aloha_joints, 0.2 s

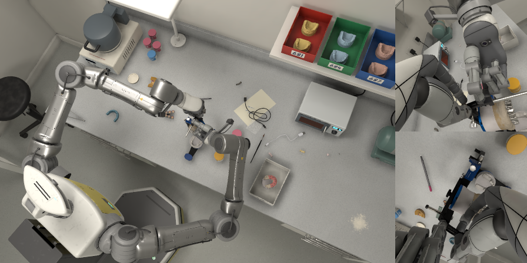R joints 47 47 -24 87 -77 83 -54, 621 -106 266, 0 100 -5, 0 -5 -100, 0, tips 18 41 122, 21 60 124, 7 49 67, -11 47 60. L joints 108 38 -93 98 95 -39 22, 654 -103 280, 3 1 -100, -46 89 -1, 0, tips 17 -39 134, 18 -61 135, 7 -47 78, -11 -44 69. Torso joints 751. Base. Camera 359 -541 1599, 17 28 -95, 61 -78 -12
[1.885, 0.657, -1.617, 1.707, 1.658, -0.685, 0.392, 0.00, 0.017, -0.039, 0.134, 0.018, -0.061, 0.135, 0.007, -0.047, 0.078, -0.011, -0.044, 0.069, 0.822, 0.815, -0.426, 1.516, -1.341, 1.451, -0.941, 0.00, 0.018, 0.041, 0.122, 0.021, 0.060, 0.124, 0.007, 0.049, 0.067, -0.011, 0.047, 0.060, 0.751, 0.000, 0.000, 0.000]

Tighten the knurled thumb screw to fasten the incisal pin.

[1.744, 0.598, -1.364, 1.505, 1.966, -0.928, -0.304, 0.00, 0.018, -0.054, 0.130, 0.020, -0.047, 0.130, 0.007, -0.047, 0.076, -0.011, -0.044, 0.066, 0.821, 0.815, -0.426, 1.515, -1.343, 1.451, -0.946, 0.00, 0.028, 0.060, 0.113, 0.022, 0.043, 0.114, 0.007, 0.049, 0.067, -0.011, 0.047, 0.060, 0.751, 0.000, 0.000, 0.000]
